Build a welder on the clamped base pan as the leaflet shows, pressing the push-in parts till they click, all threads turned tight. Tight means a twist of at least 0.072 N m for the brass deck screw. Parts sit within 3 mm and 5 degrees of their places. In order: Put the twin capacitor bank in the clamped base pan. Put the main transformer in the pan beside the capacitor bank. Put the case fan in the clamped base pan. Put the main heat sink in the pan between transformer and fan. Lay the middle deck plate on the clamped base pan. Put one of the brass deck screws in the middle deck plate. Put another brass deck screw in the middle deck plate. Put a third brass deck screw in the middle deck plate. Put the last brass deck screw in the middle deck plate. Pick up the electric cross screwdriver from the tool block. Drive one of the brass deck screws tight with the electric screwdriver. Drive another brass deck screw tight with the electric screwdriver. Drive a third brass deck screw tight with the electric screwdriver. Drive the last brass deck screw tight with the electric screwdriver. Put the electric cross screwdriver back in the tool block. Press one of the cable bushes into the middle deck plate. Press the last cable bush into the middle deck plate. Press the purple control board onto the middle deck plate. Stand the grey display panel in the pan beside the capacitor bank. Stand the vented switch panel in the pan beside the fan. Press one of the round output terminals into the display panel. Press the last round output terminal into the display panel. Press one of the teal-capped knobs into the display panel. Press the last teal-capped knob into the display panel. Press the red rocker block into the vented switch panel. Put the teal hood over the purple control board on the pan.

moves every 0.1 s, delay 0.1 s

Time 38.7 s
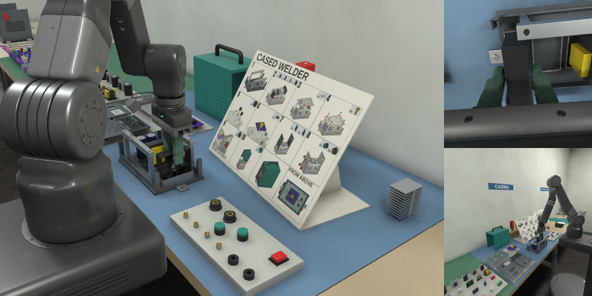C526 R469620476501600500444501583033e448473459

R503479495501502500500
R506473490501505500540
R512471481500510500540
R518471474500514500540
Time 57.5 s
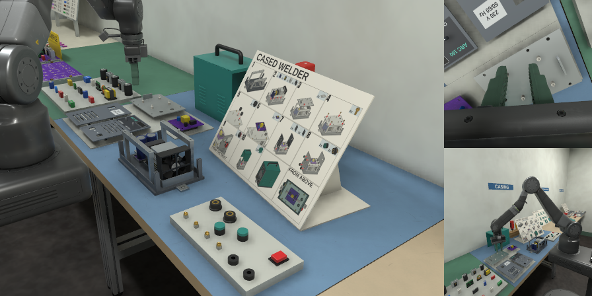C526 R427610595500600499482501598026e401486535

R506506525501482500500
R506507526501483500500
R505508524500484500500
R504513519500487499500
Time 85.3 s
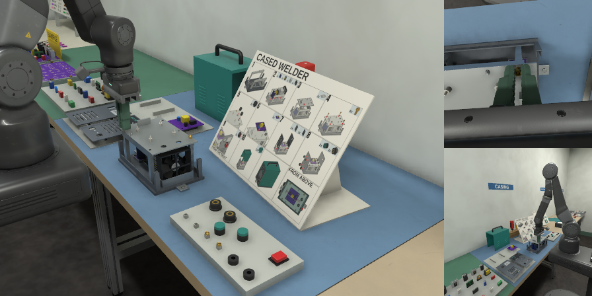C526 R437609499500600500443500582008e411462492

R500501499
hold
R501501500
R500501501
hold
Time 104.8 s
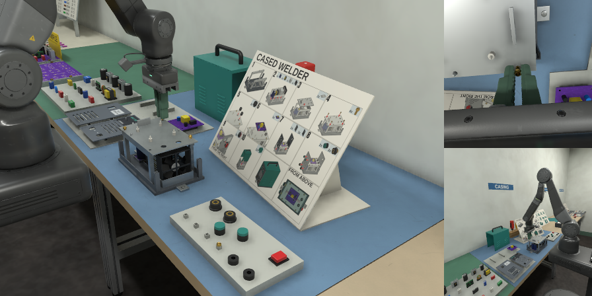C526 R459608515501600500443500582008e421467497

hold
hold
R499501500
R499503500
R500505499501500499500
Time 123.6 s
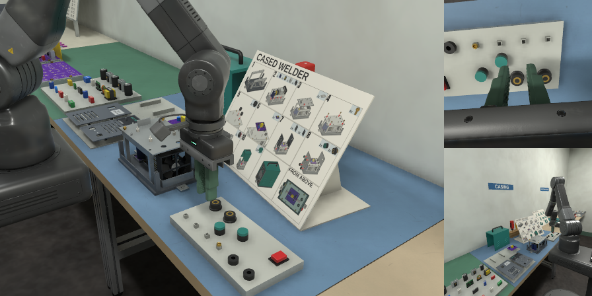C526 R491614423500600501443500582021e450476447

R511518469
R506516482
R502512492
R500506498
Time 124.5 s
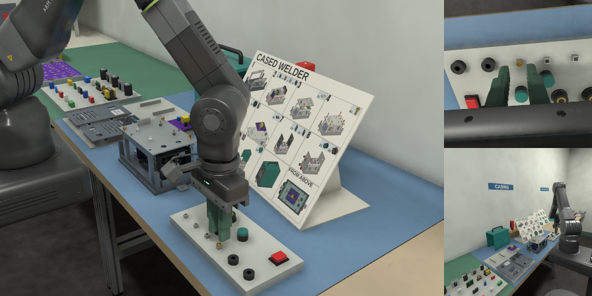C526 R496623408500600500443500582021e459484437

R499499501
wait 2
R499500501
R500504501
R500508501
R500512500
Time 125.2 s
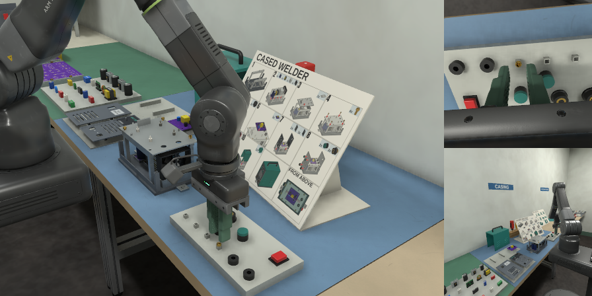C526 R497624408500600500443500582021e459485437

R499513500
R499511500
R499508501
R499504501
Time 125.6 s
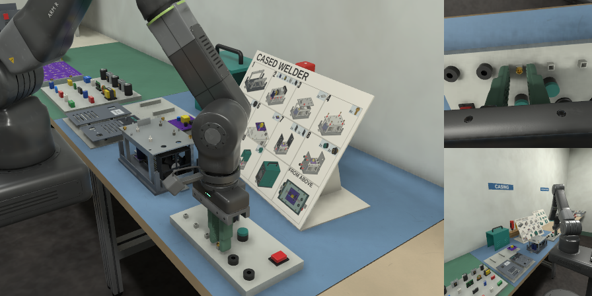C526 R497629408500600500443500582021e463488436

hold
R499499500
R499499500500501500479
hold
R499499500500500500500
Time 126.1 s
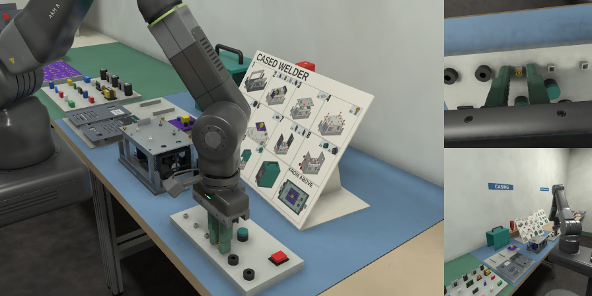C526 R497630408500600500444500583021e463489436

hold
hold
hold
hold
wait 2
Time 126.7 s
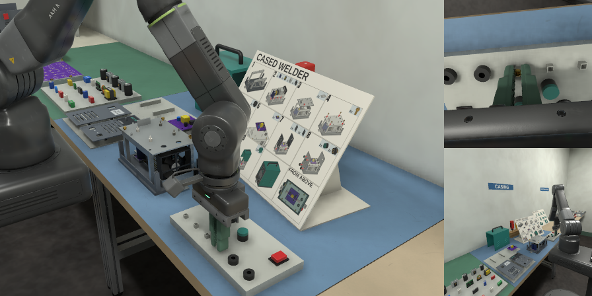C526 R496630409500600500443500582008e463489436

hold
R500496499
R500491499
R500480500
R500467500
R496465504
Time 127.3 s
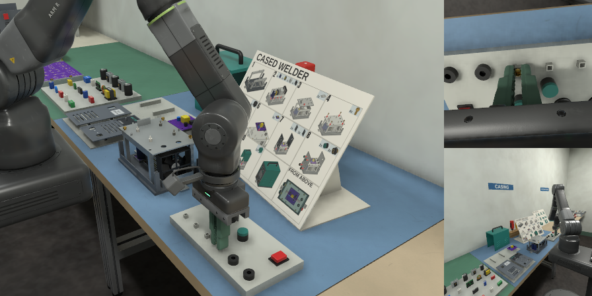C526 R497627408500600500443500582008e461487437

R492470511
R486476521
R479483532
R474488539
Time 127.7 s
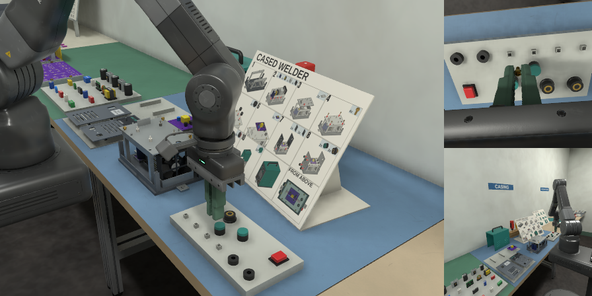C526 R494614413500600500444500583008e452477442

R472491542
R471491543
R472491543
R472491542
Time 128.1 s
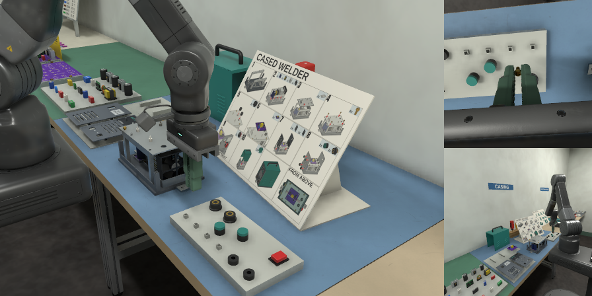C526 R482609431500600499443501582008e443470453

R471491542
R471491543
R471491543
R472492542
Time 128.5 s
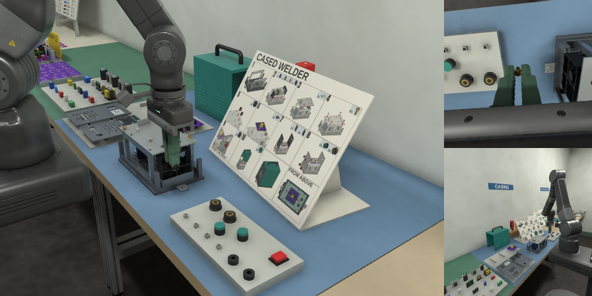C526 R471606449500600499444501583008e432464463

R473493541
R477497535
R483504526
R490509516
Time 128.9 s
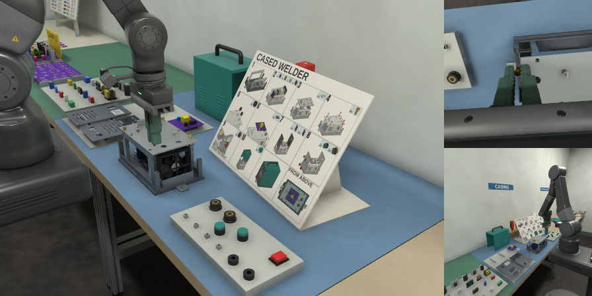C526 R460603466500600499443501582008e421460471

R496510507
R499507502
R500503500
R499501500
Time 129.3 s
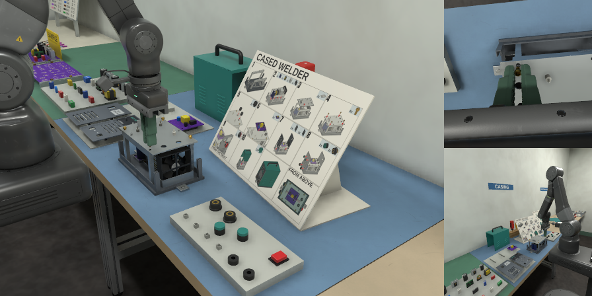C526 R457607471500600500443500582008e424462475

hold
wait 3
R500500499
hold
R500500500
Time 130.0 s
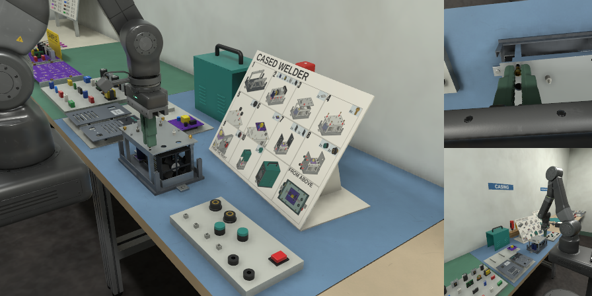C526 R457607471500600500443500582008e424462475

hold
hold
R499501500
R498503500
R498506500
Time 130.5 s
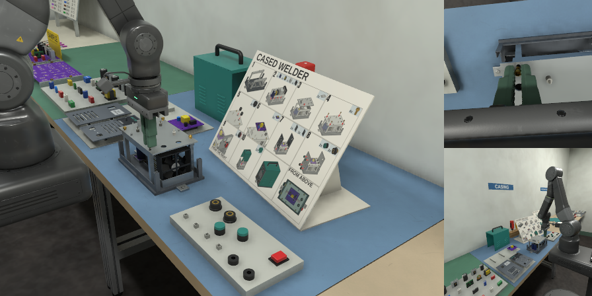C526 R457608471500600500443500582008e425462475

R499507500
R499506500
R499504500
R499502500
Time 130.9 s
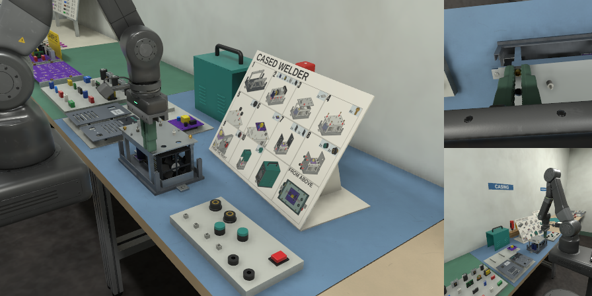C526 R457610471500600500443500582008e428464476

hold
hold
R500500500
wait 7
R500500500500500500510
hold
hold
hold
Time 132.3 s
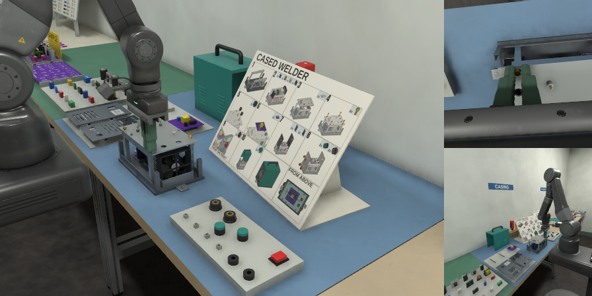C526 R457610471500600500443500582008e428464477

hold
hold
R499498500
R498494500
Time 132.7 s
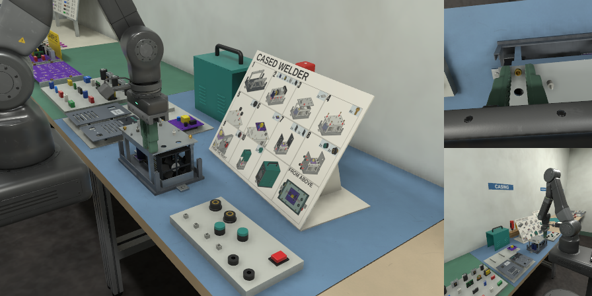C526 R457610471500600500443500582018e428464477

R499489500500499500500
R503480503500498500500
R509472507500495500540
R518468513500491500540
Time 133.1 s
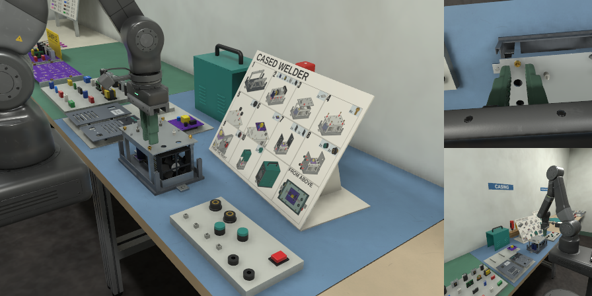C526 R458604472500600500442500581018e422461474

R526467518500487500540
R531467523500484500540
R533468524500483500536
R534468525500483500500
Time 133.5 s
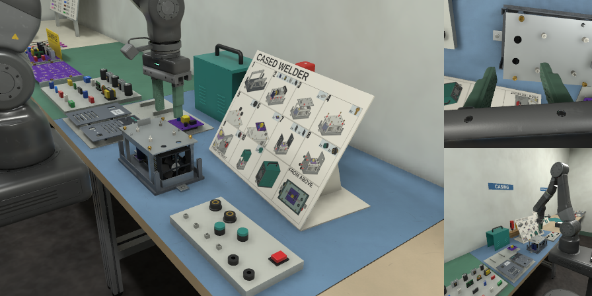C526 R470590480500600500426500567065e413458471

R534467525501483500500
R534467524501483500500
R534468524500483499500
R534468524500483499500
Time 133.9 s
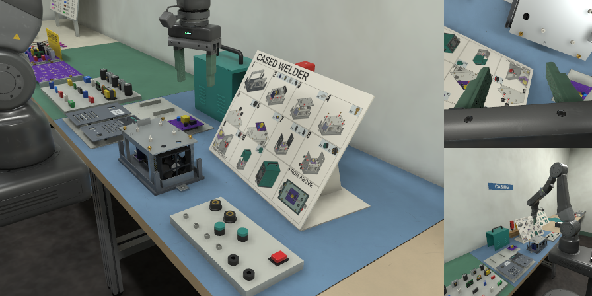C526 R485575490500600500411500546069e414459473

R533467525500483500500
R533468524500483500500
R534472525500483500500
R536479526501483499500
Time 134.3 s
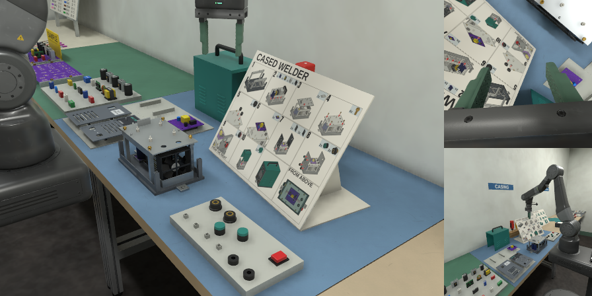C526 R500561501500600500402500522069e419461476

R538489527501483499500
R539499528500483500500
R541507529500483500500
R541510530500483499500
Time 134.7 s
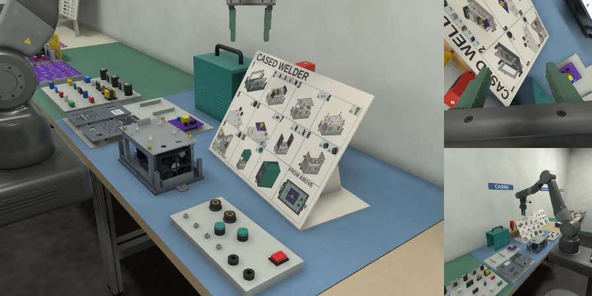C526 R517558513500600500400500496069e432467484

R541510530501483499500
R541510530501483499500
R542511529500483499500
R541511530500483499500
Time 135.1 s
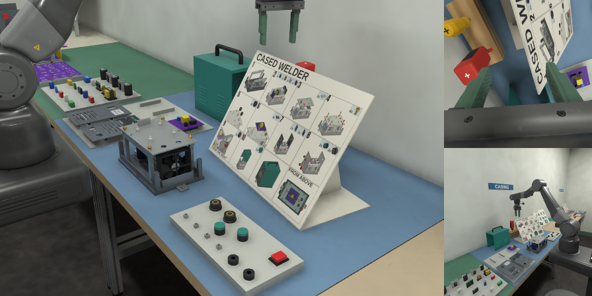C526 R536563526500600500404500471069e448480494

R539511529501484499500
R534513525501486499500
R527516519500489499500
R516515511500494499500
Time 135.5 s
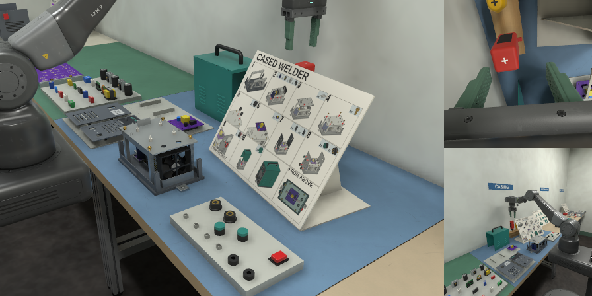C526 R552569537500600501414500450069e463500504

R506511505500497500500
R501504501
hold
R499499500
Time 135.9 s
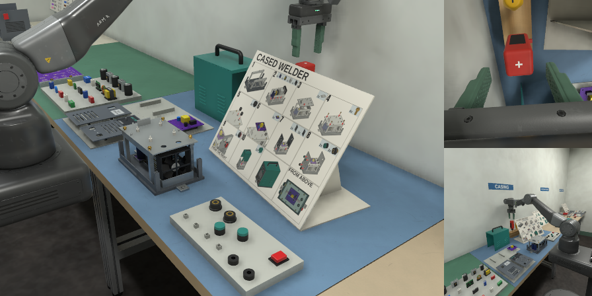C526 R555573539500600500416500446069e468509507

hold
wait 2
R498498499
hold
hold
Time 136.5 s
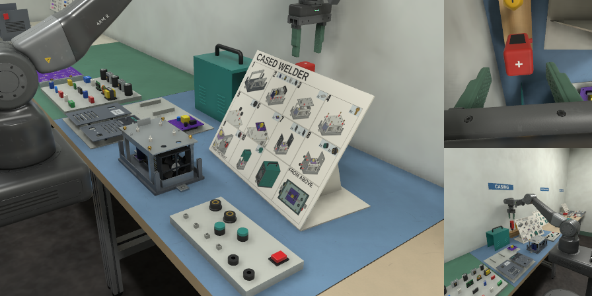C526 R555573539500600500416500446069e468508507

hold
R498507500
R498515500
R498524500
R499529500500500499500
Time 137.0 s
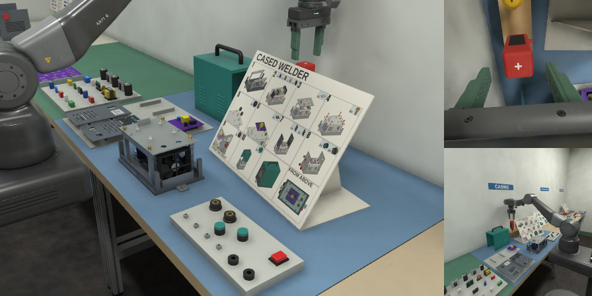C526 R555576539500600500416500446069e468508507

R498529500
R498525500
R499519500
R499512500
